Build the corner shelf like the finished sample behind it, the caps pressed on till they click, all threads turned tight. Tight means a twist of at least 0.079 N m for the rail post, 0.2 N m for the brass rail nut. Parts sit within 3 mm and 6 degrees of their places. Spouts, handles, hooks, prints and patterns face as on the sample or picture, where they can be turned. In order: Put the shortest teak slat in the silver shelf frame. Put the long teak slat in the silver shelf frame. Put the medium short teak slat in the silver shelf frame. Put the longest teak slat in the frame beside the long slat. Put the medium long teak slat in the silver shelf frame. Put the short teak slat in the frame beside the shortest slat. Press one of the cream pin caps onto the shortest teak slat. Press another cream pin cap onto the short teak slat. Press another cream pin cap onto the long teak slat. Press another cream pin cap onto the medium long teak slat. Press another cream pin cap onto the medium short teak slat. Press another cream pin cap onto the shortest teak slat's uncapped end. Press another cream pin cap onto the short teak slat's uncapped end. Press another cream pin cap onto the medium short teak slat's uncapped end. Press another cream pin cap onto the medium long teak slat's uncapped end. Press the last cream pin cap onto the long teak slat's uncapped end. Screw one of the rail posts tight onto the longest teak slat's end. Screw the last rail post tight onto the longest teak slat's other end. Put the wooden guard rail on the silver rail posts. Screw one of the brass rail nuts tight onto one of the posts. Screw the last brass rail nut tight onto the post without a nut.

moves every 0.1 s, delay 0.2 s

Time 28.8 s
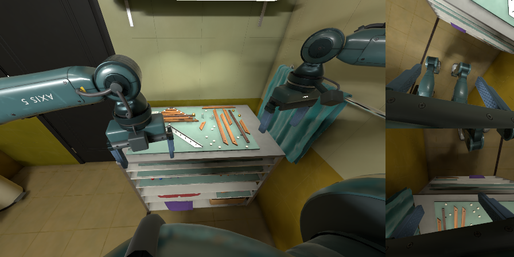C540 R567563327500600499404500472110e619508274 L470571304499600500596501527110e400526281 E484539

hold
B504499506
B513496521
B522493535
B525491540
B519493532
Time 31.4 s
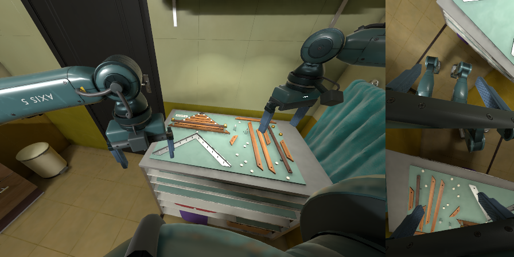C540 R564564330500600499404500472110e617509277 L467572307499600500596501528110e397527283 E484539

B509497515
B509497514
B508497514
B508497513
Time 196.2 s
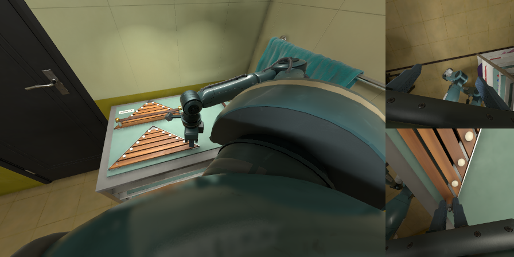C548 R499616333501600500501500600014e571547345 L376569190499600499514501599110e412537128 E449548

hold
hold
R500500500500524500500
R500500500500547500500
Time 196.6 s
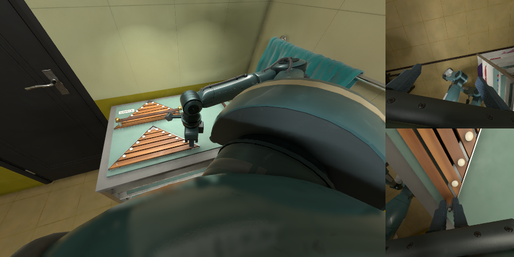C548 R499616333501600500501500600014e571547345 L376569190499600499514501599110e412537128 E449548

R500500500500554500500
R500500500500554500500
R500500500500554501500
R500500500500555501500
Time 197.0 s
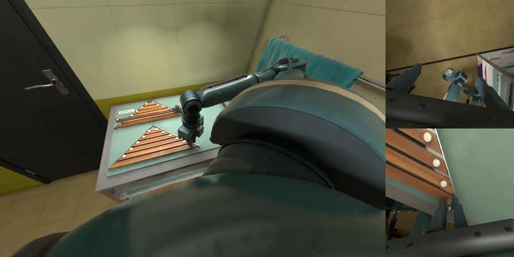C548 R499616333501600500570499571014e571547345 L376569190499600499514501599110e412537128 E449548

R500500500500555500500
R500500500500554500500
R500500500500554500500
R500500500500555500500e500496501
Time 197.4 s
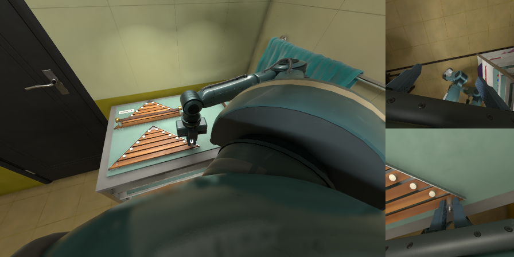C548 R499616333501600499600499496014e571547345 L376569190499600499514501599110e412537128 E449548

R500500500500555500500
R500500500500554500500
R500500500500555500500
R500500500500555500500
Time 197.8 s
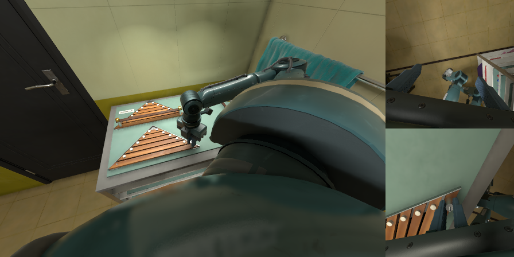C548 R500616333501600499563499423014e571547345 L376569190499600499514501599110e412537128 E449548

R500500500500555500500
R500500500500554500500
R500500500500554500500
R500500500500555500500
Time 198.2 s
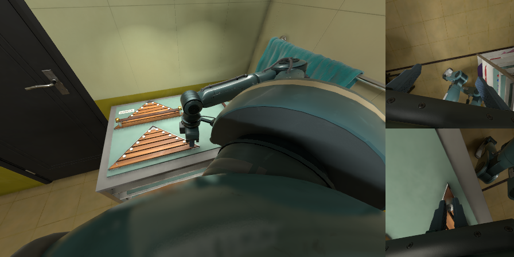C548 R499616333501600499485499401014e571547345 L376569190499600499514501599110e412537128 E449548

R500499500500555500500
R500499500500555500500
R500499500500554500500
R500499500500554500500
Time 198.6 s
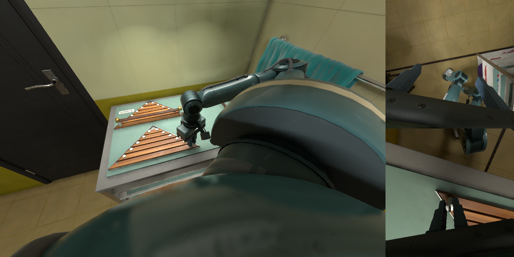C548 R499616333501600499416500445014e572547344 L376569190499600499514501599110e412537128 E449548

R500499500500554500500
R500499500500555500500
R500499500500555500500
R500499500500555500500
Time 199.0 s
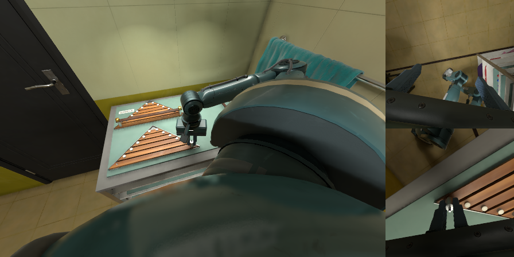C548 R499616333501600500403501525014e572548344 L376569190499600499514501599110e412537128 E449548

R500499500500555500500
R500499500500551500500
R500499500500531500500
R500499500500511500500
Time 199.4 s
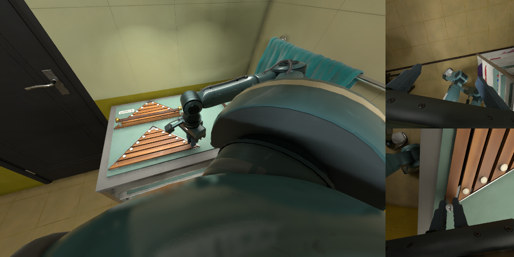C548 R499616333501600500452501588014e572548344 L376569190499600499514501599110e412537128 E449548

hold
hold
hold
hold
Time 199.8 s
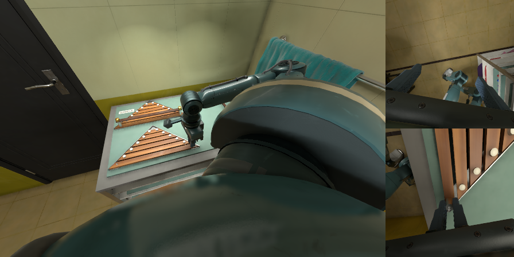C548 R499616333501600500461501592014e572548344 L376569190499600499514501599110e412537128 E449548

hold
R500498500
hold
hold
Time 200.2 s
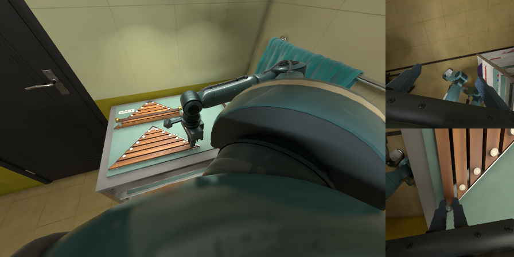C548 R499616333501600500460501592014e572548344 L376569190499600499514501599110e412537128 E449548

hold
R500499500500500500510
R500499500500500500508
hold
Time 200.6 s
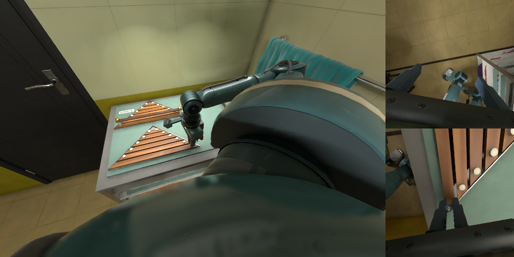C548 R499616333501600500460501592015e571548344 L376569190499600499514501599110e412537128 E449548

hold
R500500500500487500500
R500500500500465500500
R501500500500450500500e500495501
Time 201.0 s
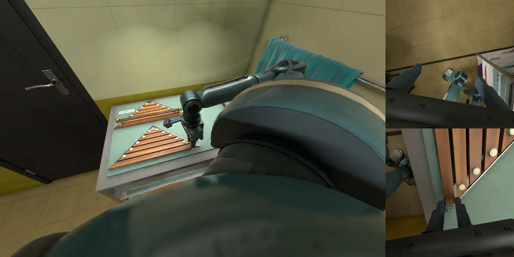C548 R499616333501600500453501588022e571548344 L376569190499600499514501599110e412537128 E449548

R501500500500446500500
R500500500500446500500
R500500500500446500500
R499500500500445500500
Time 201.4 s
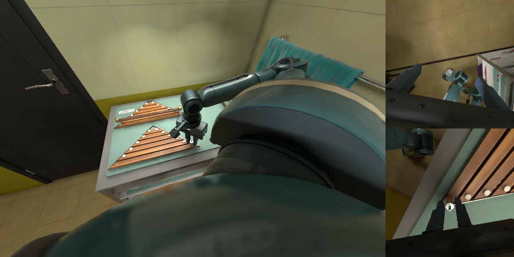C548 R500616333501600500404501529022e572547345 L376569190499600499514501599110e412537128 E449548

R500500500500445500500
R500500500500446500500
R500500500500445500500
R500500500500445500500
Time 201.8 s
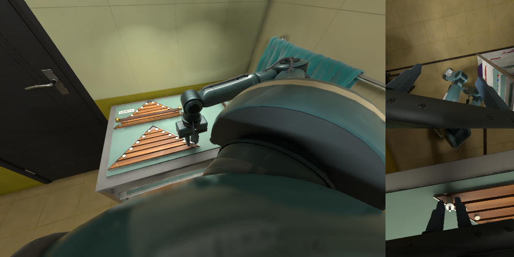C548 R500616333500600500414500449022e572546344 L376569190499600499514501599110e412537128 E449548

R500500500500446499500
R500500500500445499500
R500500500500445500500
R500500500500445500500
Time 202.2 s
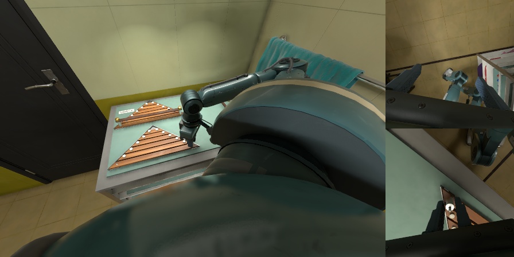C548 R500616333501600499481500402022e571547345 L376569190499600499514501599110e412537128 E449548

R500500500500445500500
R500500500500446500500
R500500500500446500500
R500500500500445500500
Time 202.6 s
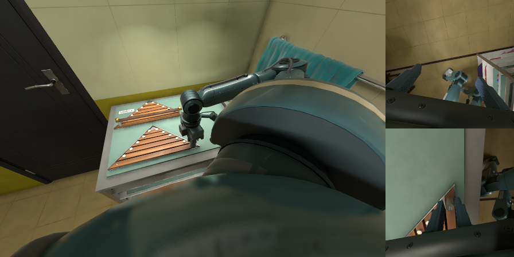C548 R500616333501600499560499420022e571547345 L376569190499600499514501599110e412537128 E449548

R500500500500445500500
R500500500500445500500
R500500500500446500500
R500500500500446500500
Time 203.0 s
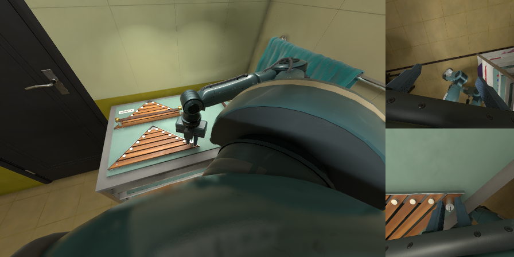C548 R500616333501600499600499492022e571547345 L376569190499600499514501599110e412537128 E449548

R500500500500445500500
R500500500500445500500
R500500500500445500500
R500500500500445500500
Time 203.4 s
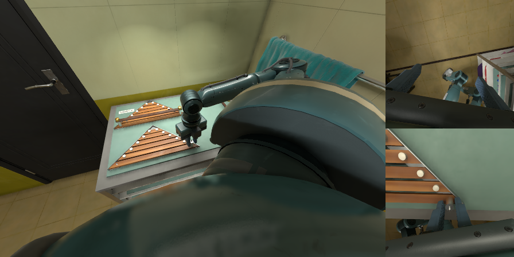C548 R500616333501600500573499568022e571547345 L376569190499600499514501599110e412537128 E449548

R500500500500446500500
R500500500500458500500
R500500500500480500500
hold
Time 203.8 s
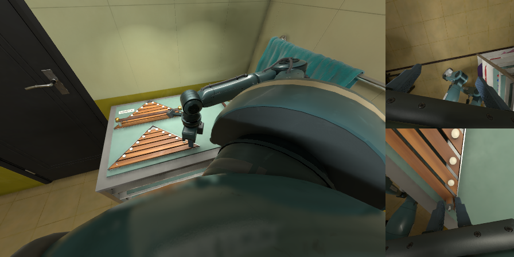C548 R500616333501600500506500600022e571547345 L376569190499600499514501599110e412537128 E449548

hold
R500500500500500500492
hold
hold
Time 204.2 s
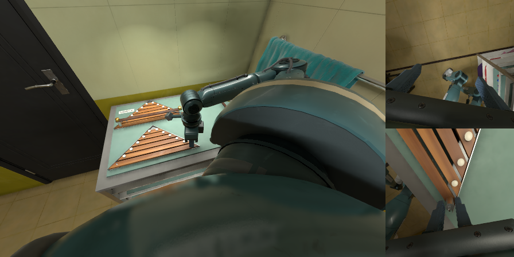C548 R500616333501600500501500600019e571547345 L376569190499600499514501599110e412537128 E449548

R500500500500500500494
hold
R500500500500500500494
hold
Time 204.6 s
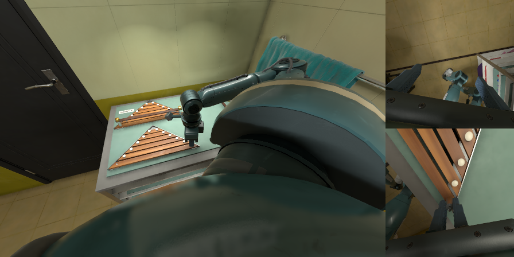C548 R500616333501600500501500600014e571547345 L376569190499600499514501599110e412537128 E449548

hold
hold
hold
hold
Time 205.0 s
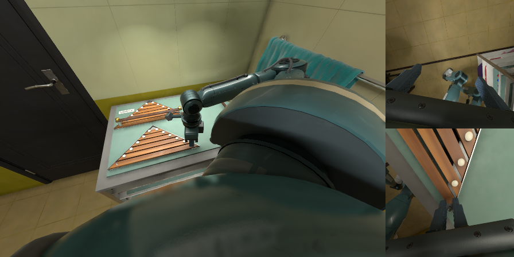C548 R500616333501600500501500600014e571547345 L376569190499600499514501599110e412537128 E449548

hold
R500501500500523500500e500497501
R500501500500547500500
R500501500500554500500
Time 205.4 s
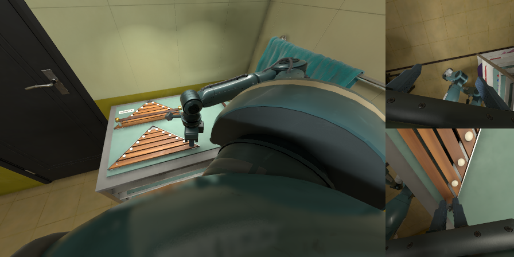C548 R500616333501600500516500599014e571546345 L376569190499600499514501599110e412537128 E449548

R500501500500554500500
R500501500500555500500
R500501500500555500500
R500501500500554500500
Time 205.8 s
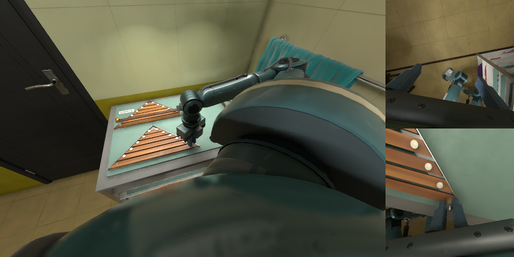C548 R500616333501600499584499555014e571547345 L376569190499600499514501599110e412537128 E449548

R500500500500554500500
R500500500500555500500
R500500500500555500500
R500500500500555500500
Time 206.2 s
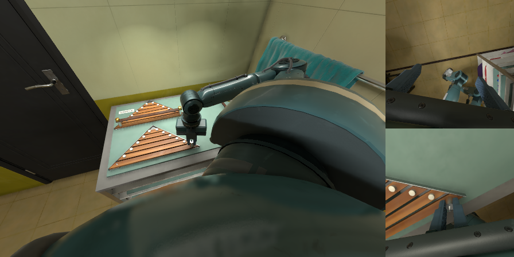C548 R499616333501600499597499475014e571547345 L376569190499600499514501599110e412537128 E449548

R500500500500554500500
R500500500500554500500
R500500500500555500500
R500500500500555500500
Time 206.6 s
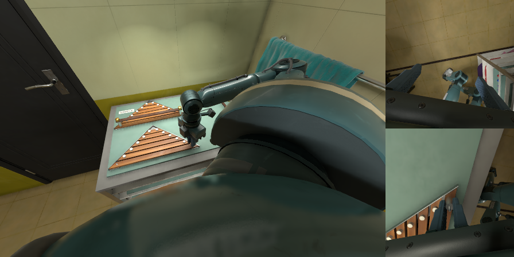C548 R499616333501600499546499411014e571547345 L376569190499600499514501599110e412537128 E449548

R500500500500554500500
R500500500500555500500e499497501
R500500500500555500500
R500500500500555500500
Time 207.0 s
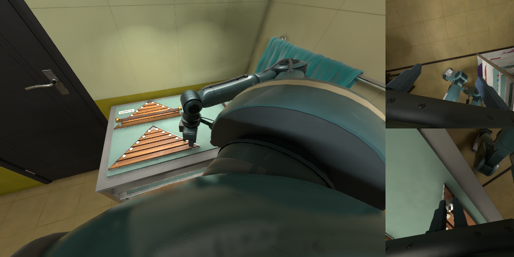C548 R499616333501600499465500406014e571547345 L376569190499600499514501599110e412538128 E449548

R500500500500555500500
R500500500500554500500
R500500500500554500500
R500500500500555500500
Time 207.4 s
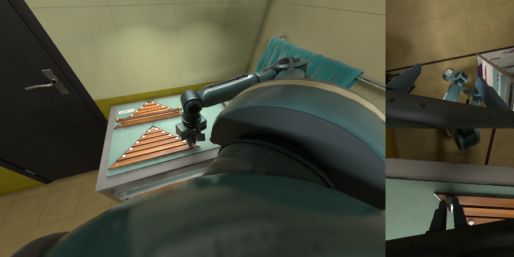C548 R499616333501600500407500463014e571547345 L376569190499600499514501599110e412537128 E449548

R500500500500555500500
R500500500500555500500
R500500500500555500500
R500500500500556500500
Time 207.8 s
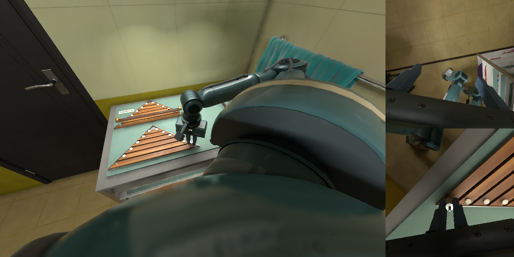C548 R499616333501600500410501544014e571547344 L376569190499600499514501599110e412537128 E449548

R500500500500552500500
R500500500500533500500
hold
hold
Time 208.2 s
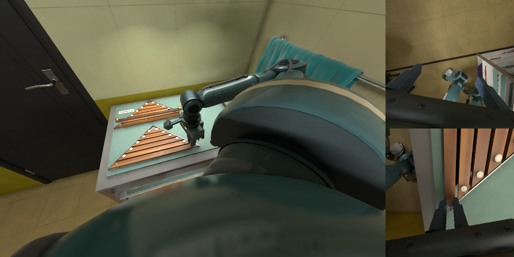C548 R499616333501600500458501591014e571548344 L376569190499600499514501599110e412537128 E449548

hold
R501500500500501500510
R501500500500501500508
hold
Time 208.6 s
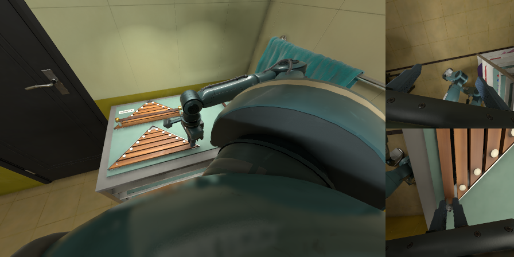C548 R499616333501600500459501591014e571548344 L376569190499600499514501599110e412537128 E449548

hold
R499500500500488500500
R499500500500466500500
R500500501500451500500
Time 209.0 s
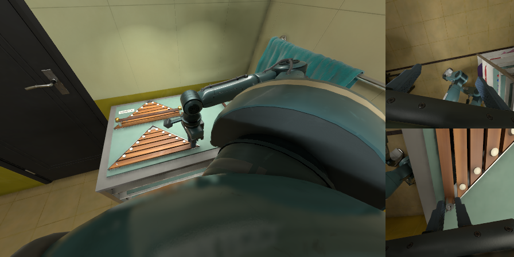C548 R500616333501600500453501588022e571548344 L376569190499600499514501599110e412537128 E449548

R500500500500446500500
R500500500500445500500
R500500500500445500500
R500500500500446500500
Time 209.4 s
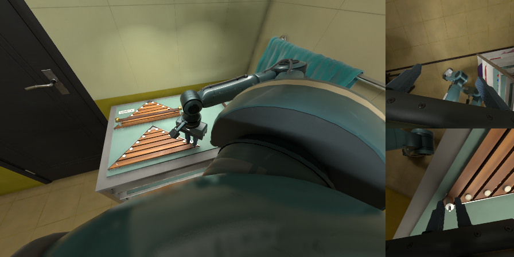C548 R499616333501600500404501528022e571548344 L376569190499600499514501599110e412537128 E449548

R500500500500446500500
R500500500500458500500
R500500500500480500500
hold
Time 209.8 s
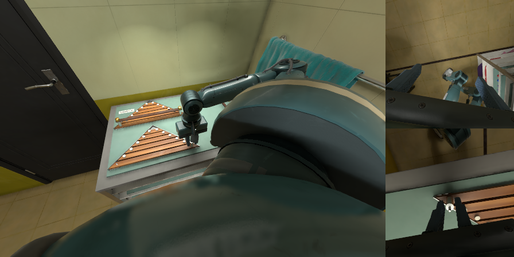C548 R499616333501600500411500455022e572547344 L376569190499600499514501599110e412537128 E449548

hold
R500500500500500500492
hold
R500500500500501500492
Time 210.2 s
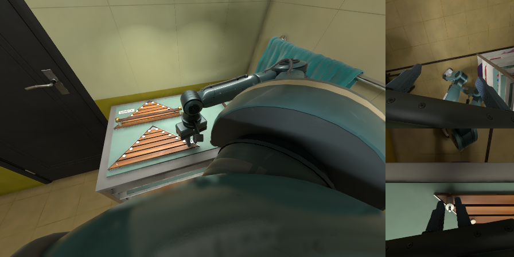C548 R499616333501600500413500451018e572547344 L376569190499600499514501599110e412537128 E449548

R500500500500501500494
hold
R500500500500500500494
hold
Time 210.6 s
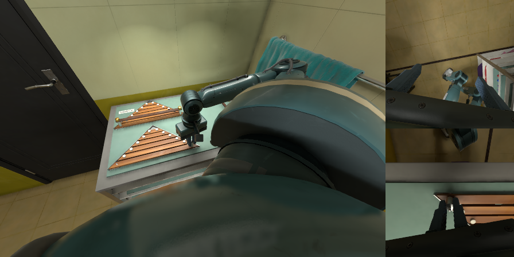C548 R499616333501600500413500451014e572547344 L376569190499600499514501599110e412537128 E449548

hold
R500500500500522500500
R500500500500544500500e499497501
R500500500500552500500
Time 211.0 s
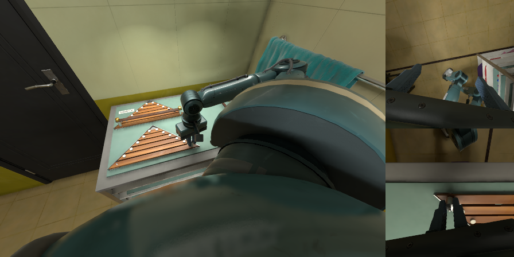C548 R499616333501600500407501462014e572547344 L376569190499600499514501599110e412537128 E449548

R500500500500548500500
R500500500499531500500
hold
hold
